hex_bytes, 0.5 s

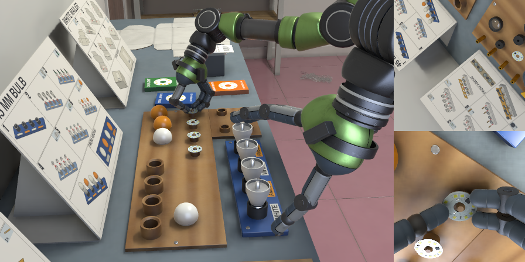R -27 568 1208, -2 100 -2, 77 3 64, 19, tips 0 -18 128, 12 18 130, -12 18 130. L 76 333 534, -63 65 43, 25 69 -68, 126, tips 0 75 145, 12 -74 147, -12 -74 147. Base. Camera 581, -1 46 89, 100 2 0

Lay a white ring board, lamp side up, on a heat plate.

7E27F974C7FE7FC7E4DCF800800800800800800800800800800800800800800800000800800800800800800800800800800800800
